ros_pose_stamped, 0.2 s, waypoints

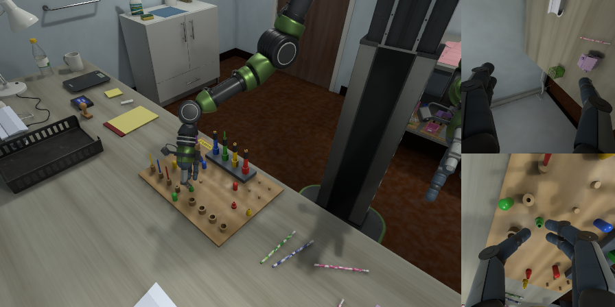R 578 -392 63, 0 1 -100, -90 -44 0, 22, tips 0 -20 146, 12 19 146, -12 19 147. L 545 222 406, 86 0 -51, -51 0 -86, 126, tips 0 75 145, 12 -74 147, -12 -74 147. Base. Camera 1047 142 775, -60 -46 -65, -60 80 -1
right_pose: {position: {x: 0.5779, y: -0.3919, z: 0.0628}, orientation: {x: -0.849, y: 0.529, z: 0.002, w: 0.002}}
right_gripper: {position: 0.0219}
right_thumb: {thumb_x: 0.0000, thumb_y: -0.0200, thumb_z: 0.1456}
right_index: {index_x: 0.0115, index_y: 0.0188, index_z: 0.1464}
right_middle: {middle_x: -0.0115, middle_y: 0.0192, middle_z: 0.1467}
left_pose: {position: {x: 0.5453, y: 0.2221, z: 0.4058}, orientation: {x: -0.615, y: 0.614, z: -0.349, w: 0.350}}
left_gripper: {position: 0.1261}
left_thumb: {thumb_x: 0.0000, thumb_y: 0.0752, thumb_z: 0.1454}
left_index: {index_x: 0.0115, index_y: -0.0741, index_z: 0.1465}
left_middle: {middle_x: -0.0115, middle_y: -0.0741, middle_z: 0.1465}
base: {forward: 0.0000, left: 0.0000, turn_left: 0.000}

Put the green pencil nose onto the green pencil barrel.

right_pose: {position: {x: 0.5781, y: -0.3930, z: 0.0438}, orientation: {x: -0.849, y: 0.529, z: -0.002, w: 0.000}}
right_gripper: {position: 0.0223}
right_thumb: {thumb_x: 0.0000, thumb_y: -0.0204, thumb_z: 0.1455}
right_index: {index_x: 0.0115, index_y: 0.0189, index_z: 0.1463}
right_middle: {middle_x: -0.0115, middle_y: 0.0193, middle_z: 0.1467}
left_pose: {position: {x: 0.5457, y: 0.2220, z: 0.4057}, orientation: {x: -0.615, y: 0.615, z: -0.349, w: 0.350}}
base: {forward: 0.0002, left: 0.0000, turn_left: 0.000}
